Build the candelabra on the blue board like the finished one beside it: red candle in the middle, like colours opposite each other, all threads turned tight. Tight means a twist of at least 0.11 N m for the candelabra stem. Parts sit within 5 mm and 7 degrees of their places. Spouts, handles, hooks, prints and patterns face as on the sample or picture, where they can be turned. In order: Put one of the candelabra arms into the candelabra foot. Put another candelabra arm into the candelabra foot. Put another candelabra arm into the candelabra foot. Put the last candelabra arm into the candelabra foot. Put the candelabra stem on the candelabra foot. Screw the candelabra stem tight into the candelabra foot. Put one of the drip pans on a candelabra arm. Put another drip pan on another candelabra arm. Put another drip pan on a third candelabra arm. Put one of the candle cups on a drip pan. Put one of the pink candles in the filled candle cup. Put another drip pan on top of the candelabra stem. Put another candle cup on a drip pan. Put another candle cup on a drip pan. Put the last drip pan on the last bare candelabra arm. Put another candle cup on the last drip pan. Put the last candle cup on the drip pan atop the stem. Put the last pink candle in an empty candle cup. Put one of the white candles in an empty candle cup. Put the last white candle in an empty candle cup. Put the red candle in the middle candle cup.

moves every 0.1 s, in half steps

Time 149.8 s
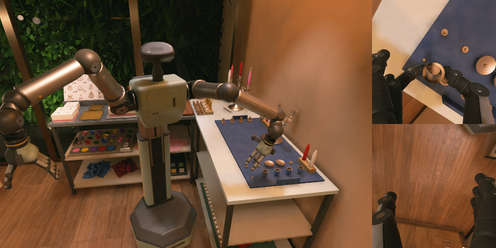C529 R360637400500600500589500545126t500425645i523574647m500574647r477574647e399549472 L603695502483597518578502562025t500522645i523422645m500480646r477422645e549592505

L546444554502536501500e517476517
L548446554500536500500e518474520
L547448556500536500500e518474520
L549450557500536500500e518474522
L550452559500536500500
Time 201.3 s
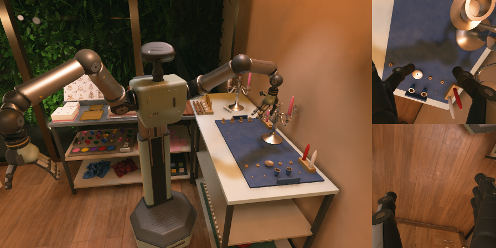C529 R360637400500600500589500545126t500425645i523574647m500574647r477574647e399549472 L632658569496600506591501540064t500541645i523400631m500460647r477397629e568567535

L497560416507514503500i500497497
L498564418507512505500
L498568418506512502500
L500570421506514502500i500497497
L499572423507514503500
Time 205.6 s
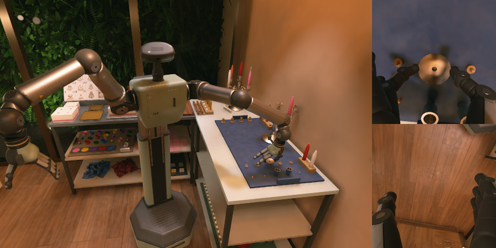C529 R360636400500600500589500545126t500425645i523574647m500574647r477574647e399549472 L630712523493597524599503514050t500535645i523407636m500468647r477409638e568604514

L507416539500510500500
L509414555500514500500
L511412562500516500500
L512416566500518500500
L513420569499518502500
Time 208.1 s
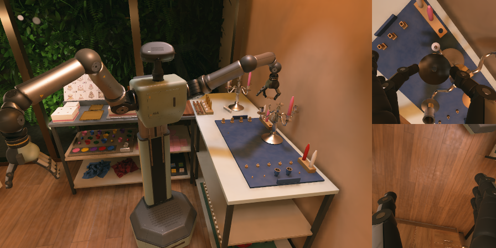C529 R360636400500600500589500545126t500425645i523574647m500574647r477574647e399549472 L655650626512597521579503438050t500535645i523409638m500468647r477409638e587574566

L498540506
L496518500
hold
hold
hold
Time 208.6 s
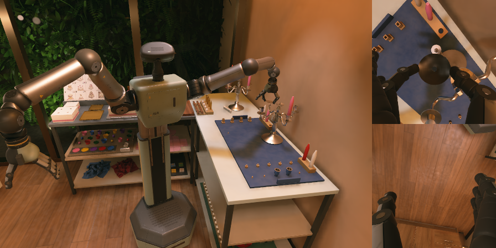C529 R360636400500600500589500545126t500425645i523574647m500574647r477574647e399549472 L655655627513597520578503437050t500535645i523409638m500468647r477409638e589577565

hold
hold
hold
L496498500
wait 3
L507498511
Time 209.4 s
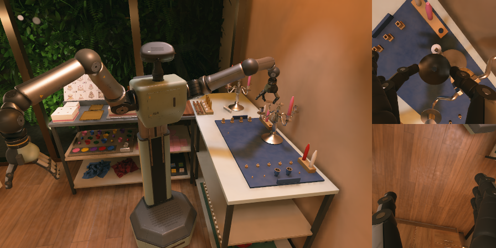C529 R360636400500600500589500545126t500425645i523574647m500574647r477574647e399549472 L655655627513597520578503437050t500535645i523409638m500468647r477409638e589577565

L516500521
L516502525
L513502522
L509502516
L507500511
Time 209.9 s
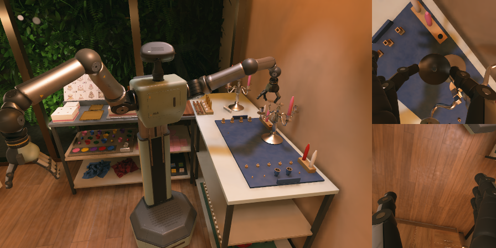C529 R360636400500600500589500545126t500425645i523574647m500574647r477574647e399549472 L659656632513597520578503438050t500535645i523409638m500468647r477409638e590578572

L504502508
L500504504
L499506504
L497510501
L497512501
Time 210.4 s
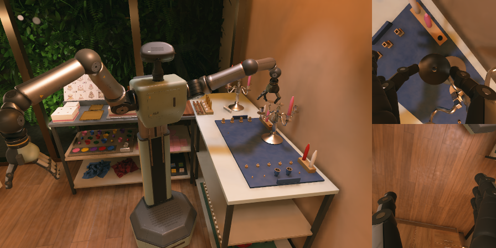C529 R360636400500600500589500545126t500425645i523574647m500574647r477574647e399549472 L660658633513597520578503438050t500535645i523409638m500468647r477409638e591580573

L497512501
L497514501
L497516501
L497518501
L497518501
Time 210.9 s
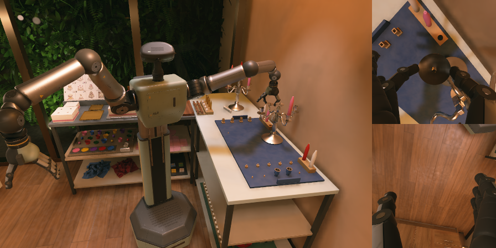C529 R360636400500600500589500545126t500425645i523574647m500574647r477574647e399549472 L660663633513597520578503437050t500535645i523409638m500468647r477409638e592582573

L497510501
hold
hold
L497498501498498499500t500498500m500504499
L497498501498496499500t500499500m500502500
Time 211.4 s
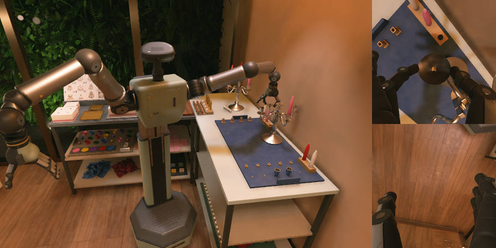C529 R360636400500600500589500545126t500425645i523574647m500574647r477574647e399549472 L660665633513597520579502438050t500535645i523409638m500468647r477409638e592583573

L497498501500496500500t500501500m500499500
hold
Lt500501500m500499500
L497492501t500502500m500499500
L497470501t500503500m500497500
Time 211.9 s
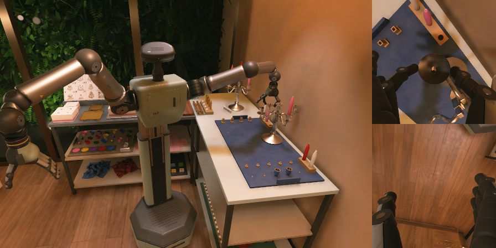C529 R360636400500600500589500545126t500425645i523574647m500574647r477574647e399549472 L660663633512597520579503439053t500537645i523409638m500466647r477409638e592582573

L494444500t500498500i500488491m500502500r500488491
L481428489500504500500t500495500m500505500
L467422473500508500500t500495500
L462432447501516498500t500495500
L461446426500524500500i500501501m500506499r500501500
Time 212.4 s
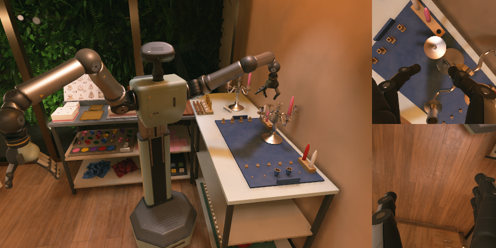C529 R360636400500600500589500545126t500425645i523574647m500574647r477574647e399549472 L654645624515597519573502432045t500533645i523398629m500470647r477398629e587573565

L464462412500530500500t500499500i500499500m500501500r500500499e457468420
L470476408500530500500t500499500r500499499e451466424
L471486406500530500500
L474494405500532500500
L479502402497532501500
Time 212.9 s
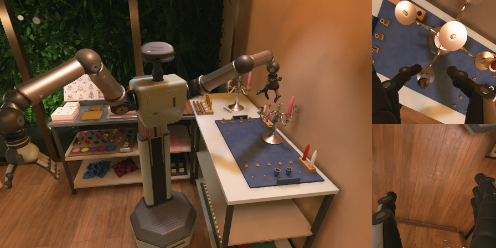C529 R360636400500600500589500545126t500425645i523574647m500574647r477574647e399549472 L646641597520597515550503414043t500532645i523399630m500471647r477397629e575568543

L482506399497532501500e451488443
L481512401500532500500e449488447
L482514404500530500500
L485520403500530500500
L489524404500532500500
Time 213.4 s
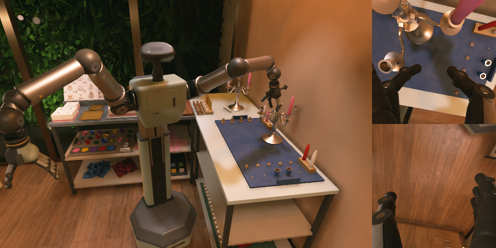C529 R360636400500600500589500545126t500425645i523574647m500574647r477574647e399549472 L642646569524597508522503403043t500532645i523399631m500471647r477397629e563568527

L491528405500532500500
L494530408498530499500
L495534411498532499500
L495538411500532500500e476522468
L497542409500532500500
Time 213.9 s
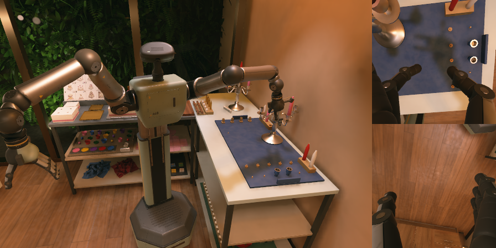C529 R360636400500600500589500545126t500425645i523574647m500574647r477574647e399549472 L640656543525597501492503400043t500532645i523399631m500471647r477397629e555575516

L501546413498532499500
L504552416498532499500
L507556419499532497500
L510562422501532498500
L514566428500530500500
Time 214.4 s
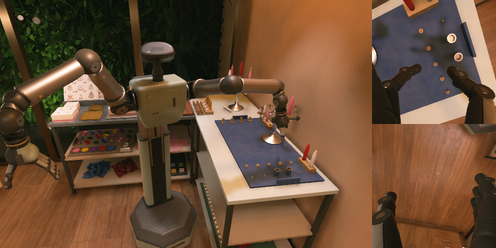C529 R360637400500600500589500545126t500425645i523574647m500574647r477574647e399549472 L641672519524597494462503407043t500532645i523399631m500471647r477397629e553585509

L518572434498530499500
L520576441498532499500
L525582450498532499500
L528586459498528499500e537558510
L530586471501524498500e541556515
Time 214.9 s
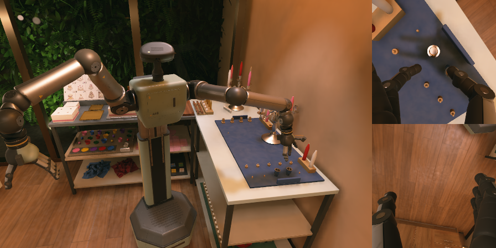C529 R360637400500600500589500545126t500425645i523574647m500574647r477574647e399549472 L647695504521597486438502422043t500532645i523399631m500471647r477397629e561600509

L530578483501516498500
L524558494498508499500
L515534499
L506514502
hold
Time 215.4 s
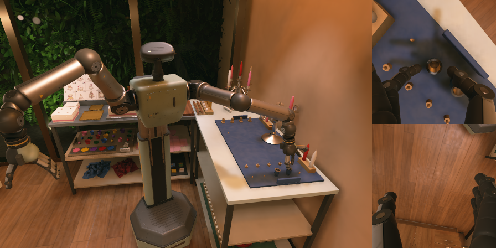C529 R360636400500600500589500545126t500425645i523574647m500574647r477574647e399549472 L652706502520597485434502425043t500532645i523399631m500471647r477397629e568609513

hold
hold
hold
hold
L501498503
L500498504
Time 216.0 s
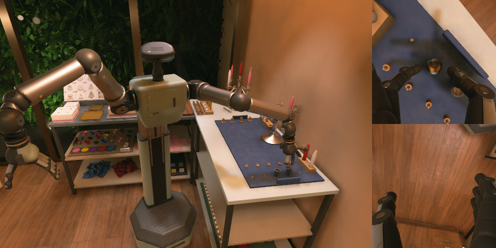C529 R360636400500600500589500545126t500425645i523574647m500574647r477574647e399549472 L652706502521597485434502425043t500532645i523399631m500471647r477397629e568609513

hold
hold
hold
L499514502
L499528502
L499534502
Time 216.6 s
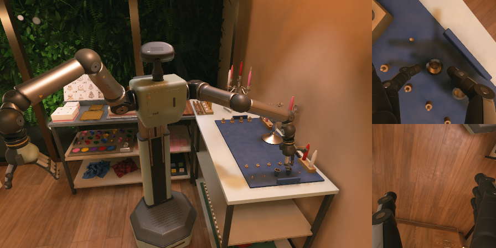C529 R360637400500600500589500545126t500425645i523574647m500574647r477574647e399549472 L652709502520597485434502425043t500532645i523399631m500471647r477397629e568611513

L499532502501502498500t500498500m500502500
L499528502t500495500m500506500
L497520501t500492500m500509500
L499508502t500489500m500505500
Lt500495500m500506500
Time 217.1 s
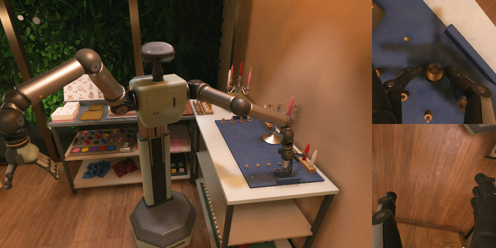C529 R360637400500600500589500545126t500425645i523574647m500574647r477574647e399549472 L651716502521597485433503426029t500525645i523399631m500478647r477397629e569616513

Lm500505500
Lt500497499i500499499m500507498r500502501
Lt500493497i500502502m500513495r500506505
Lt500489496i500506505m500517493r500506505
Li500508506m500515494r500506505
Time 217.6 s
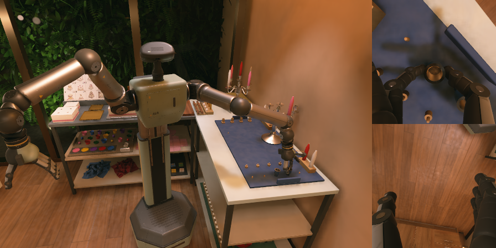C529 R360636400500600500589500545126t500425645i523574647m500574647r477574647e399549472 L652716502521597485433503426026t500524645i523401633m500480646r477402632e569616513

Lt500488496i500508506m500516494r500506505
L499496502i500507505r500507505
L499482502i500507504r500507504
L497462503500498500500i500506504r500507504
L488444504500494500500i500505503r500507504
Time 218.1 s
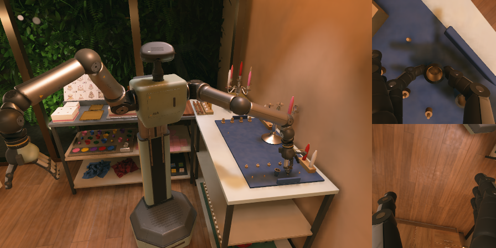C529 R360636400500600500589500545126t500425645i523574647m500574647r477574647e399549472 L652712502521597485434503425025t500523645i523413641m500480646r477412639e568613513

L478430507500490500500i500505503r500507504
L472418513500480500500i500503501r500507504e468438484
L468410522499470502500i500502501r500507503e459434483
L469410531499466502500i500502501e460438487
L474412541500464500500i500503501e462440492
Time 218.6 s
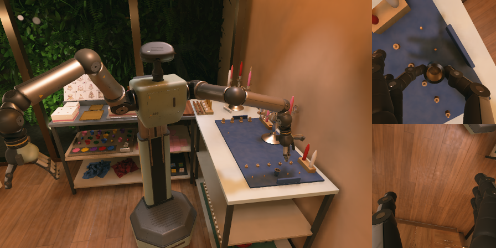C529 R360636400500600500589500545126t500425645i523574647m500574647r477574647e399549472 L645690507524597490451503413025t500523645i523417643m500480646r477422645e558597508

L479420552500464500500
L480420559500464500500
L482428566499464502500i500502501
L485434574499464502500
L490440579500464500500
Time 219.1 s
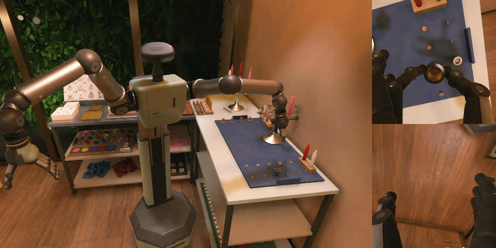C529 R360637400500600500589500545126t500425645i523574647m500574647r477574647e399549472 L640669524526596498484503401025t500523645i523421645m500480646r477423645e551583509

L491448580500466500500
L493452587501464503500e509466522
L497458588501464503500e514466526
L500462592500466500500
L501466594500466500500
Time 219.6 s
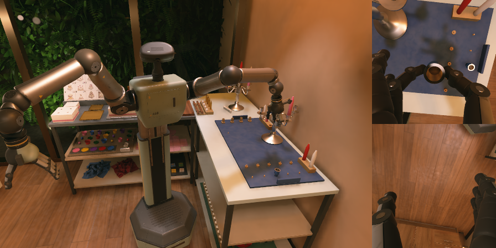C529 R360637400500600500589500545126t500425645i523574647m500574647r477574647e399549472 L639656547525597507517503402025t500523645i523422645m500480646r477423645e553574515

L503472595499464502500
L505474596500464500500
L507478596502470501500
L508480599502476501500
L509482602500486500500
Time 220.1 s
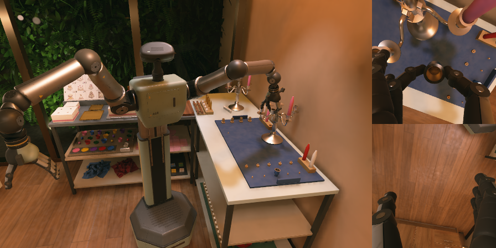C529 R360637400500600500589500545126t500425645i523574647m500574647r477574647e399549472 L641649574521597514546503411025t500523645i523422645m500480646r477423645e562570525

L510486604e541486556
L512488605
L515492604
L518494605
L520496606
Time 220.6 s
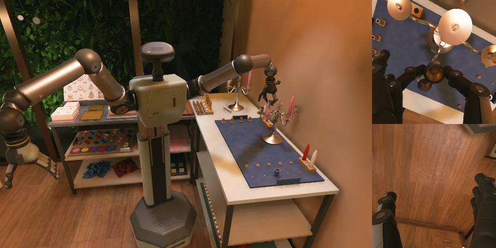C529 R360636400500600500589500545126t500425645i523574647m500574647r477574647e399549472 L645646602521597514548503412025t500523645i523422645m500480646r477423645e575567544

L522500602
L524504601
L529508594
L533510583
L530510556
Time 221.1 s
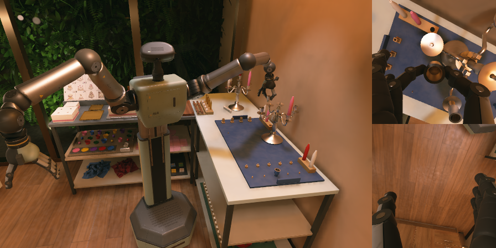C529 R360636400500600500589500545126t500425645i523574647m500574647r477574647e399549472 L653648628521597514548503412025t500523645i523422645m500480646r477423645e585570567

L525508531
L511502511
L500498500
hold
hold
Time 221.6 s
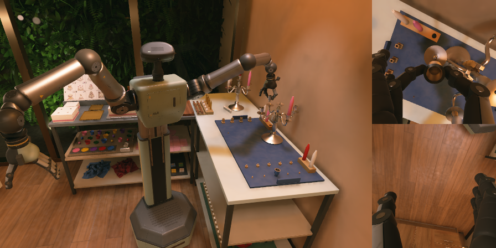C529 R360636400500600500589500545126t500425645i523574647m500574647r477574647e399549472 L657649632522597515548503412025t500523645i523422645m500480646r477423645e586571572

hold
hold
hold
L496498500
hold
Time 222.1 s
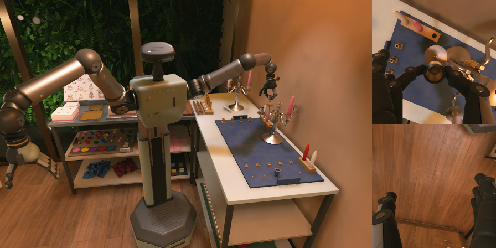C529 R360636400500600500589500545126t500425645i523574647m500574647r477574647e399549472 L657649632522597515548503412025t500523645i523422645m500480646r477423645e586571571

hold
hold
L506498507499500502500
L514500509
L512502509
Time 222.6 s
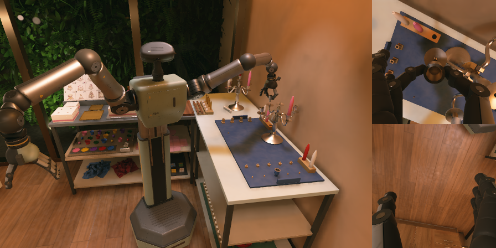C529 R360636400500600500589500545126t500425645i523574647m500574647r477574647e399549472 L659650633521597514548503412025t500523645i523422645m500480646r477423645e587572574

L510504508
L505504504497500501500
L501506503
L499508502
L497510501
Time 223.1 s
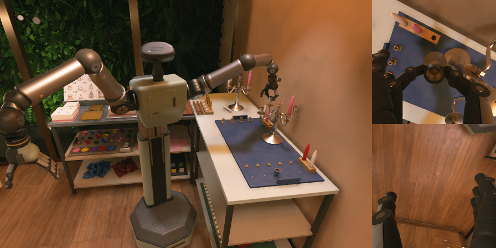C529 R360636400500600500589500545126t500425645i523574647m500574647r477574647e399549472 L661652634520597513548502412025t500523645i523422645m500480646r477423645e588573577

L497512501
L497512501
L497512501
L497514501
L497516501
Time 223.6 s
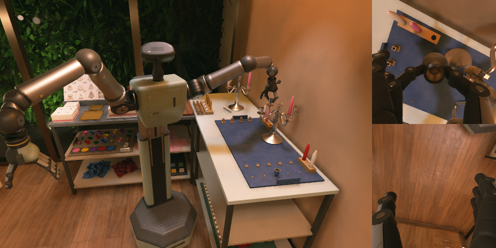C529 R360636400500600500589500545126t500425645i523574647m500574647r477574647e399549472 L661656634520597513548502412025t500523645i523422645m500480646r477423645e589575576

L497514501
hold
L497500501
hold
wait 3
L498498499
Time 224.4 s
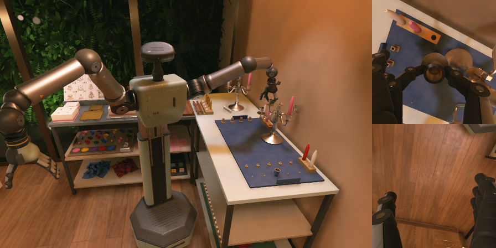C529 R360636400500600500589500545126t500425645i523574647m500574647r477574647e399549472 L661658634520597513548502412025t500523644i523422645m500480646r477423645e590576576

hold
hold
L497500501500496500500t500492498m500512496
L497500501500494500500t500497499m500504499
L498498499t500501500m500499500
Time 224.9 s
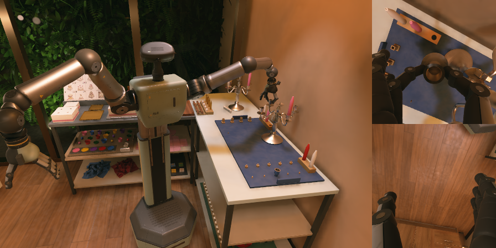C529 R360636400500600500589500545126t500425645i523574647m500574647r477574647e399549472 L660658633520597514550502413026t500523644i523422645m500479646r477423645e590576576

hold
Lt500501500
L497496501t500502500m500500499
L497488501t500504500i500498499m500498500r500498499
L497476501t500507500i500491495m500493500r500491496
